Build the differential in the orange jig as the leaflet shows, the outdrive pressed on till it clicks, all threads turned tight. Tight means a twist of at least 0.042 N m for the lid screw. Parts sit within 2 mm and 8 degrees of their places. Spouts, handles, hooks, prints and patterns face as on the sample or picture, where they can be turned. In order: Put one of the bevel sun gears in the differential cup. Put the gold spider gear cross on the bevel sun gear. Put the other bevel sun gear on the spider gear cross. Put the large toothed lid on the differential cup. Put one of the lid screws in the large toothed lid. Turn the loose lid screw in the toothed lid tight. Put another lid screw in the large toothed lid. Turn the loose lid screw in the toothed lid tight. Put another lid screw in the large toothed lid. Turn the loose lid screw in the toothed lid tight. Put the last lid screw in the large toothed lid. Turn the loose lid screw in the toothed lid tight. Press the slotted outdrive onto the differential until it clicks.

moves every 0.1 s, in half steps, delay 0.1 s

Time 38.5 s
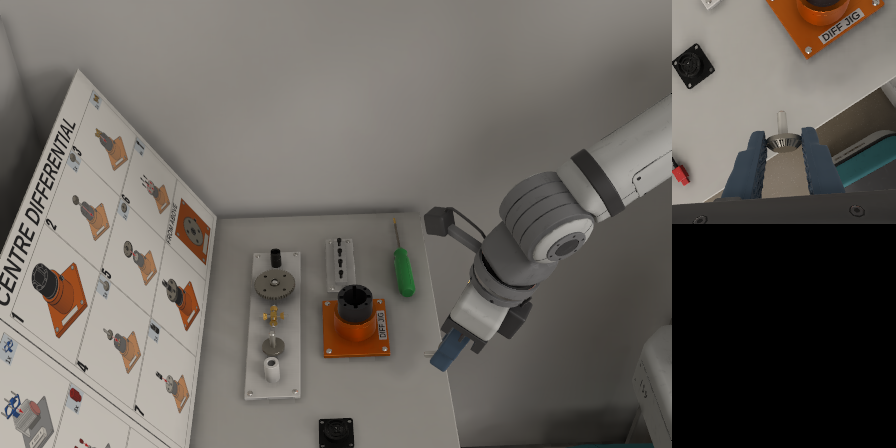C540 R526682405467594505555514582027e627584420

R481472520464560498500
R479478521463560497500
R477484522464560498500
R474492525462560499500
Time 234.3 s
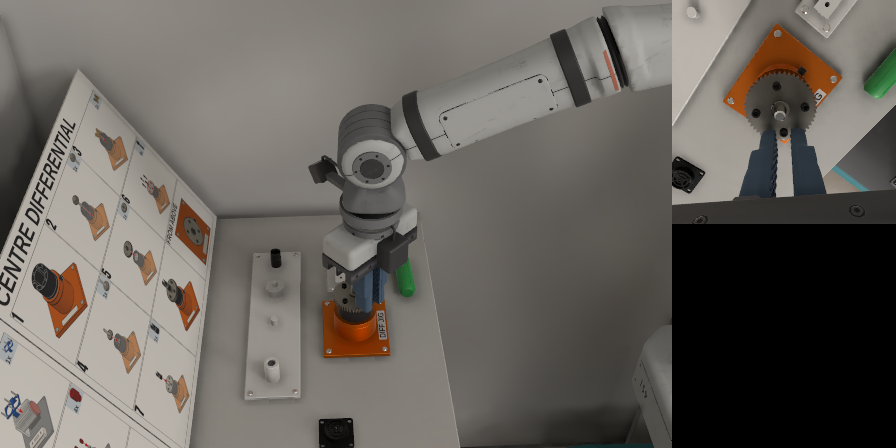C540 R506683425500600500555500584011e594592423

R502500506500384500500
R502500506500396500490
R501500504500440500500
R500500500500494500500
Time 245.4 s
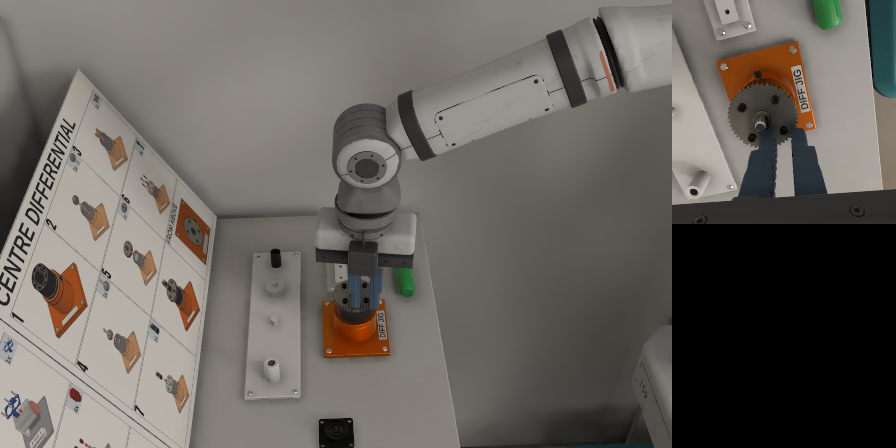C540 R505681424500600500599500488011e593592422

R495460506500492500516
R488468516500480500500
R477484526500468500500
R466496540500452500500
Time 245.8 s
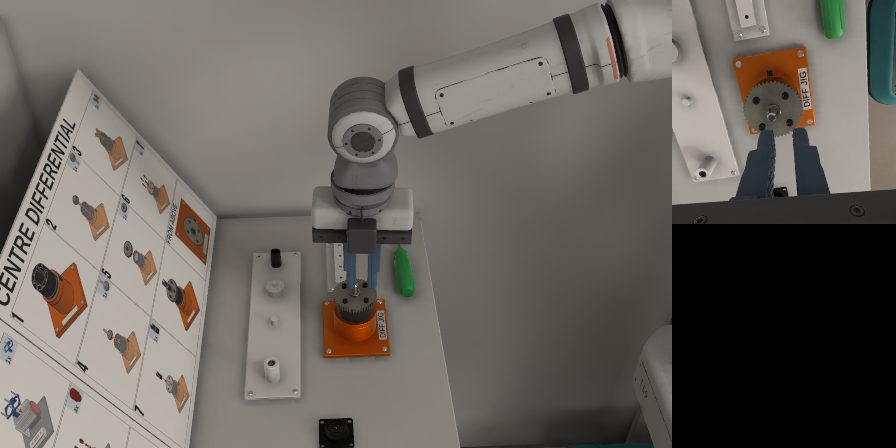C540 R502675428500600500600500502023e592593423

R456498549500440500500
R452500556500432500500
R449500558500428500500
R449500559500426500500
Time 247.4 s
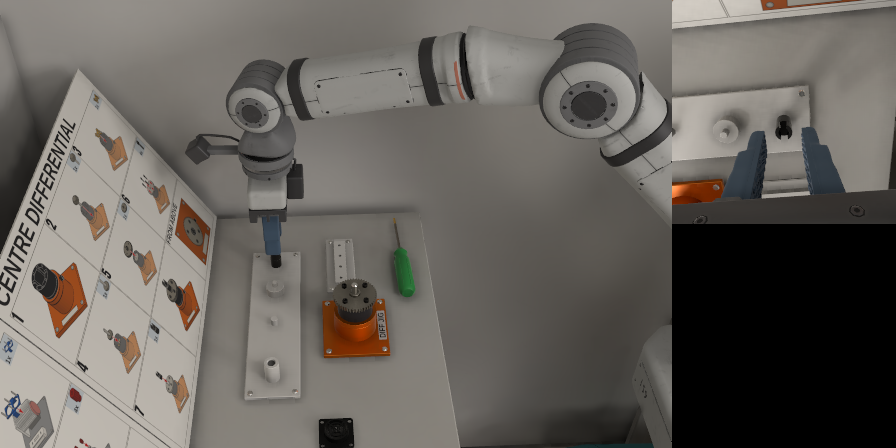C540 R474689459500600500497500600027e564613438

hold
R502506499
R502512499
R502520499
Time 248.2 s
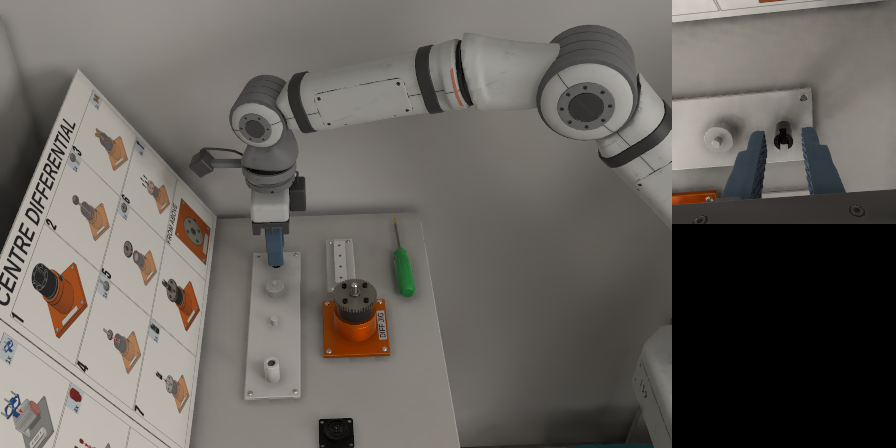C540 R475695459500600500497500600027e563614438

R500502500
hold
R500498500500500500473
hold
hold
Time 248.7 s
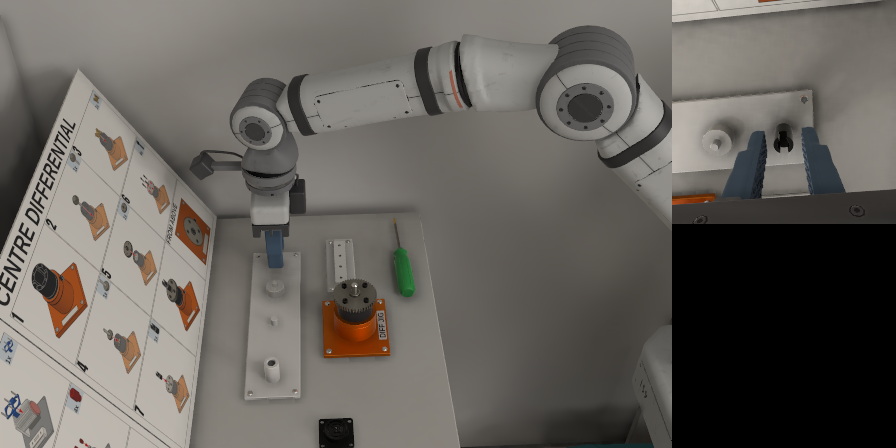C540 R475695459500600500497500600024e563614438

hold
hold
hold
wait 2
R500492500
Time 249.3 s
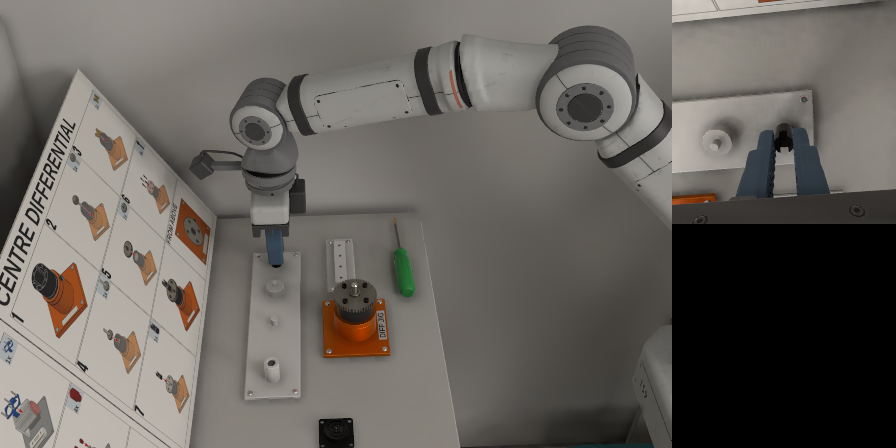C540 R475695459500600500497500600014e563614438

R502480499
R505462494
R508448491
R516432483
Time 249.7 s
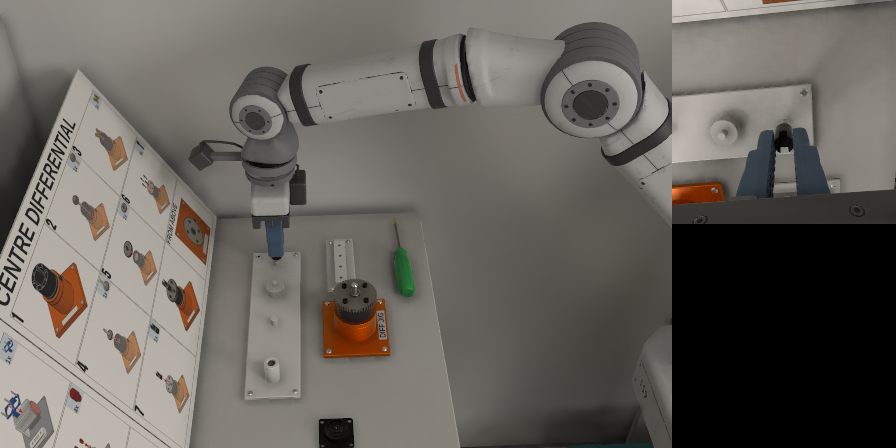C540 R476688458500600500497500600014e565612437

R523422474
R531424465
R538438459
R549462447
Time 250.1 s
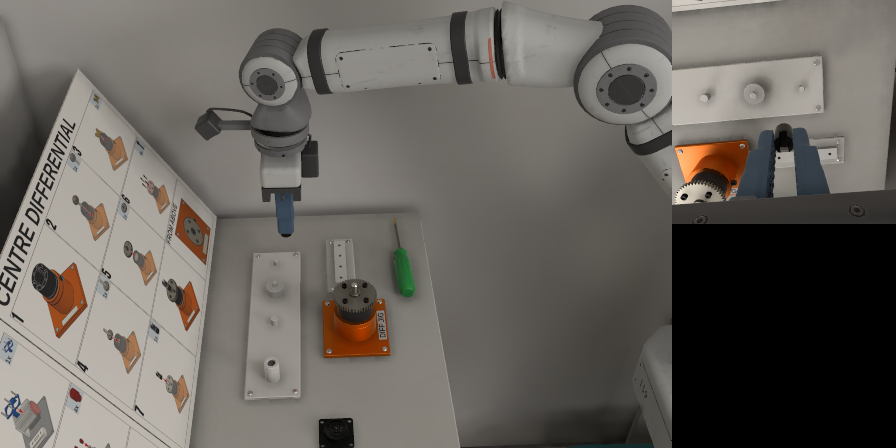C540 R482673451500600500497500600014e573604433

R557480439
R562494431
R562498431
R557500439
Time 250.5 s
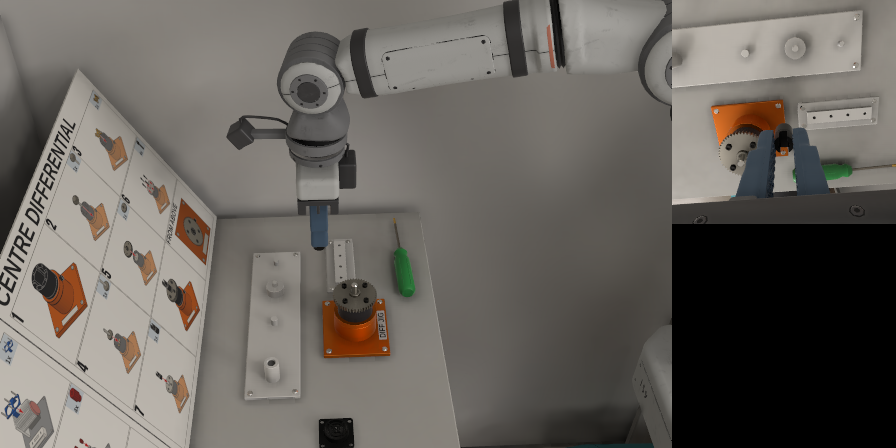C540 R494671438499600500497500600014e586596427

R546500451499498498500
R532500467
R519498480
R508500491
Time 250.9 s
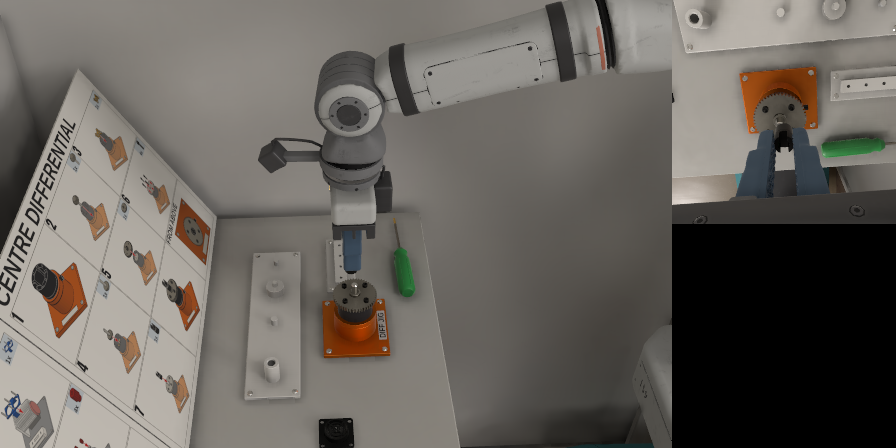C540 R502671430500600500496500600014e592592424

hold
hold
hold
R500506500
R502514499
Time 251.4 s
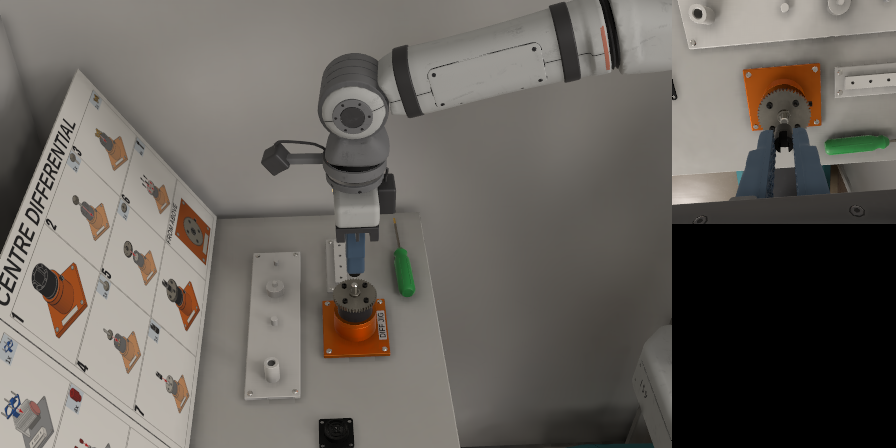C540 R502671429500600500496500600014e592592424

R502522499
R502524499
R500524500
R500524500
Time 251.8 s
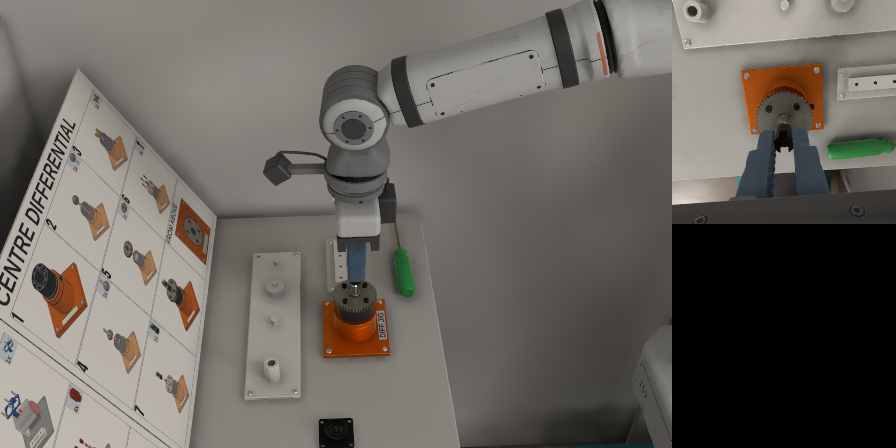C540 R502676429500600500496500600014e592593424

R500522500
R500520500
R500520500
R500528500
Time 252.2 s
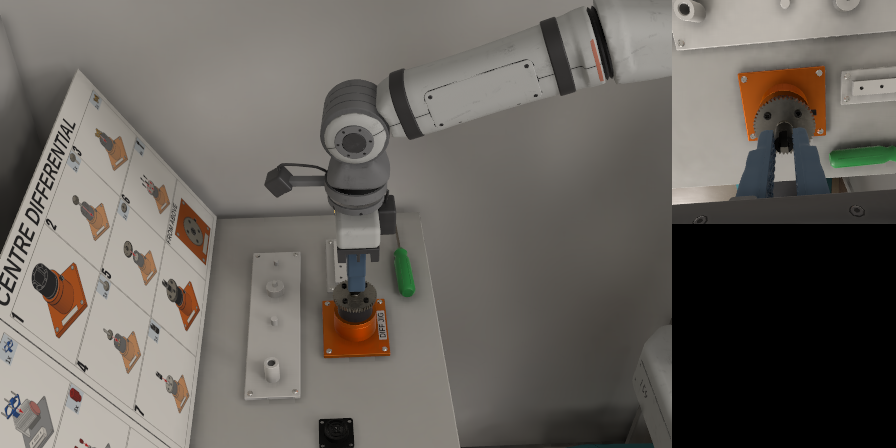C540 R502679429500600500496500600014e591593424

R500534500
R500538500
R500538500
hold
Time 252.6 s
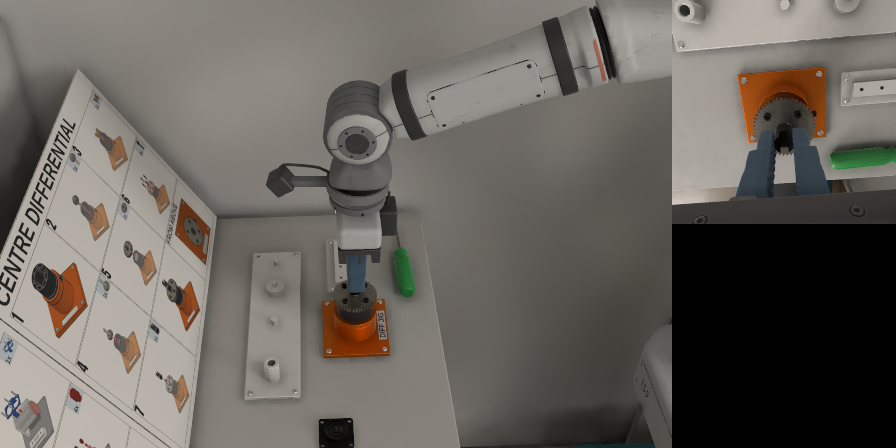C540 R502679429499600500496500600014e591593424

hold
R500534500
R500528500
R500518500
R500506500
R500500500
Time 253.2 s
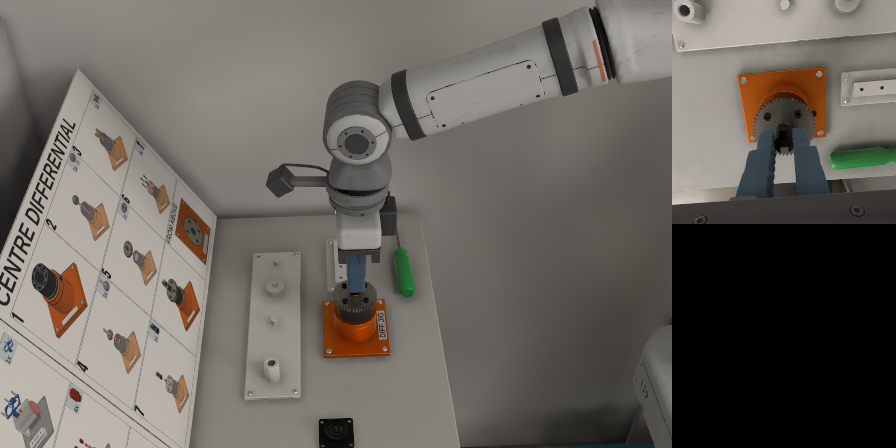C540 R502679429499600500496500600014e591593424

R500496500
R500494500
hold
hold
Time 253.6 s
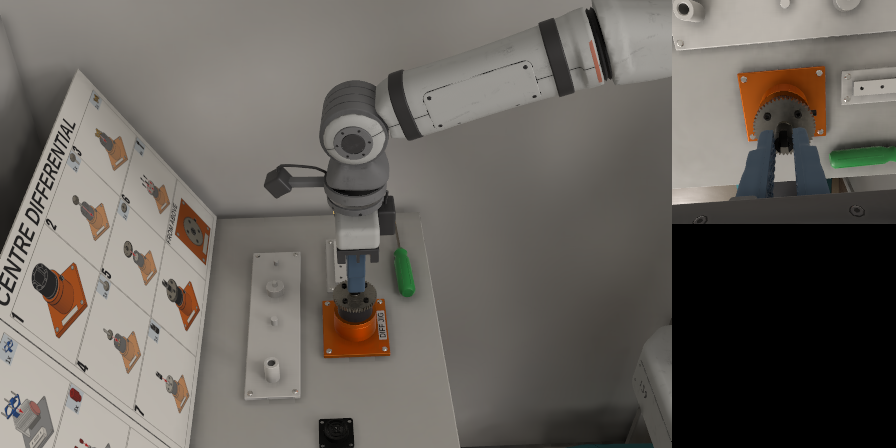C540 R502679429500600500496500600014e591593424

R500494500501500502510
hold
hold
hold
hold
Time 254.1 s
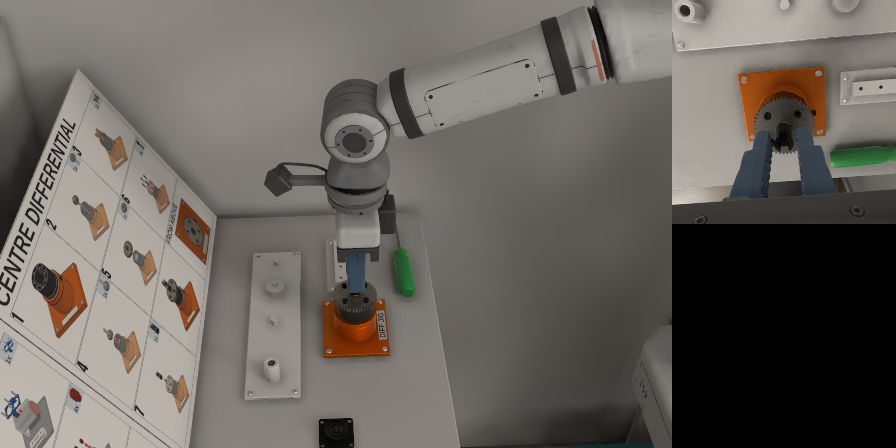C540 R502678429500600500496500600024e591593424

hold
R500496500
R500486500
R502470499
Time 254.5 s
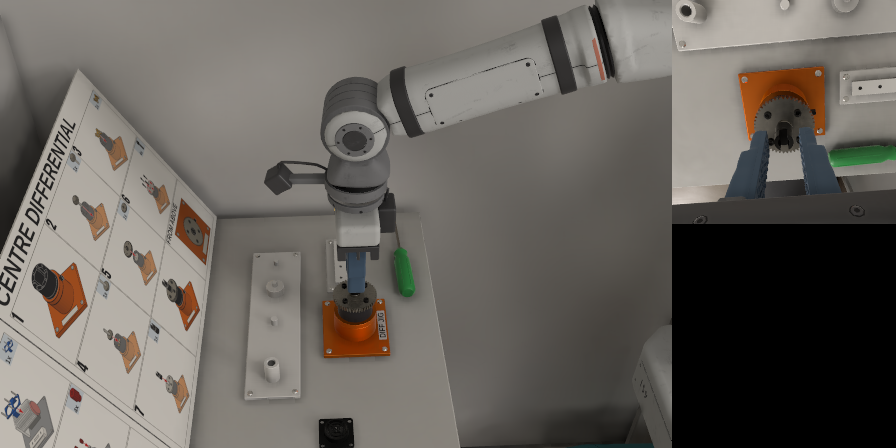C540 R502677429500600500496500600024e592593424

R504454499
R512440498500500500527
R525432499
R535432498
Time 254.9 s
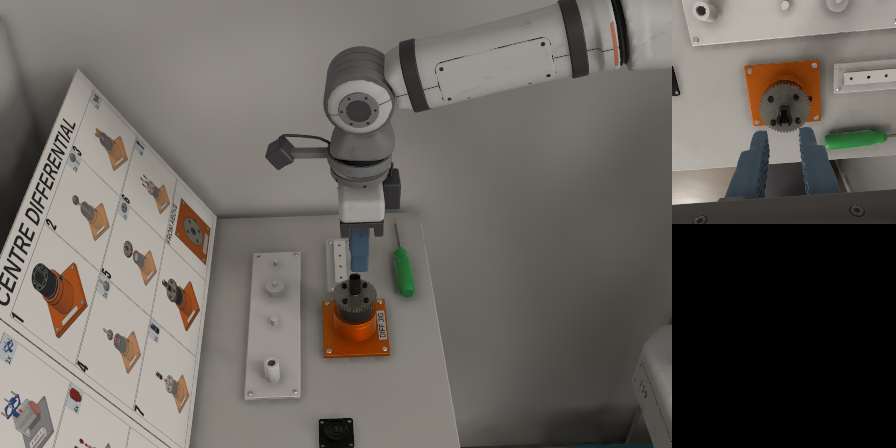C540 R504665429500600500496500600024e597591423

R539436498
R535448498
R525464499
R512482498
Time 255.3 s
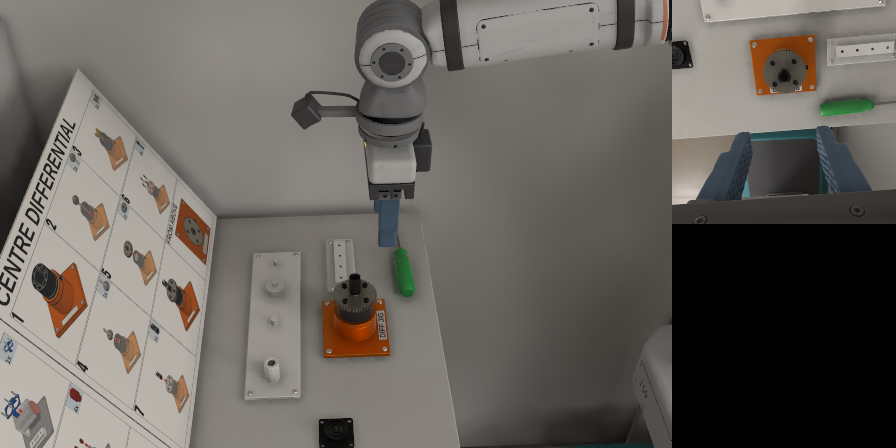C540 R511654429499600500497500600051e604588423

hold
hold
R500500500
hold
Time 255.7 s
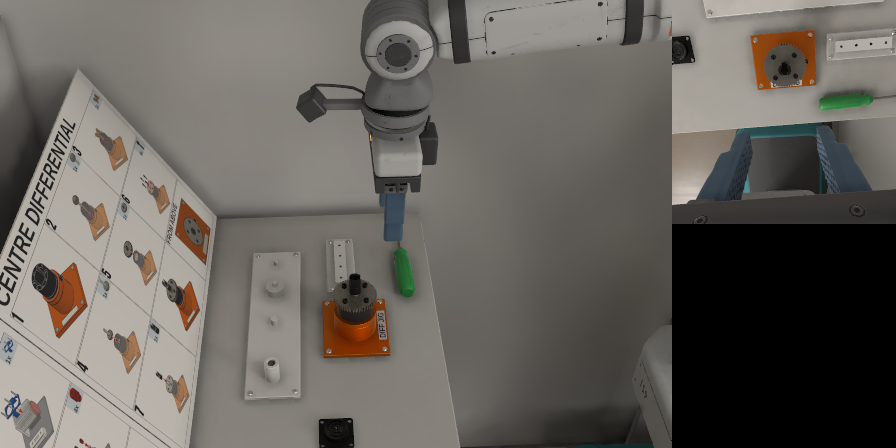C540 R512653429500600500497500600051e605588423

hold
hold
hold
hold
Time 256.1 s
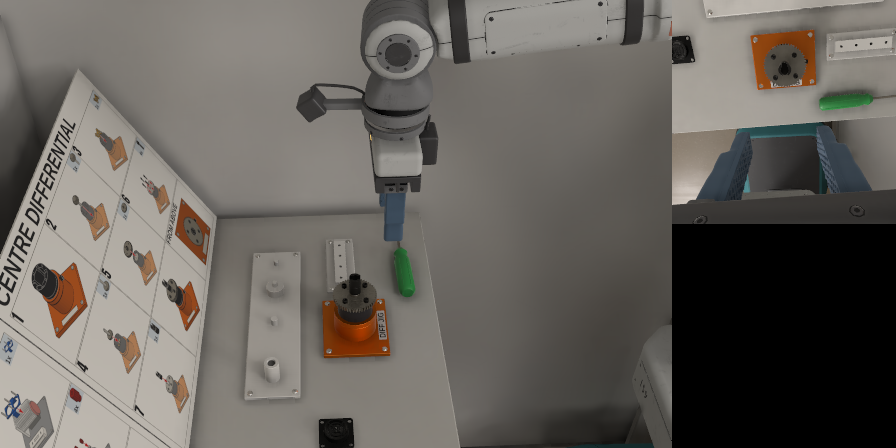C540 R512653429500600500497500600051e605588423

hold
hold
hold
hold
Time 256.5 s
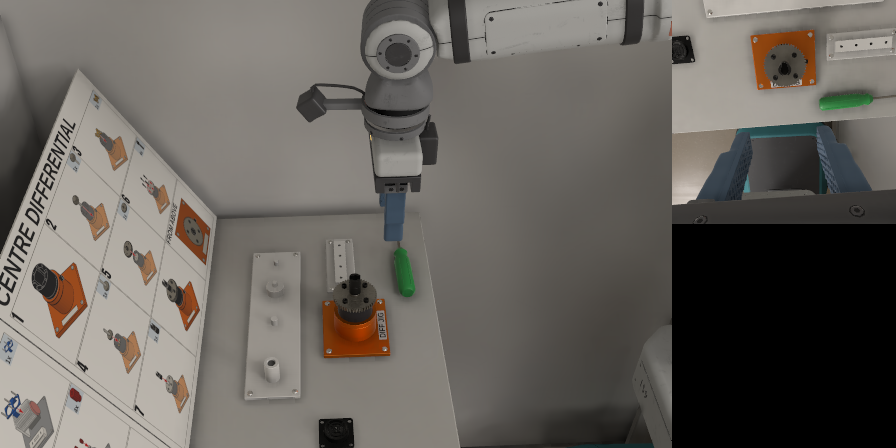C540 R512653429500600500497500600051e605588423

done
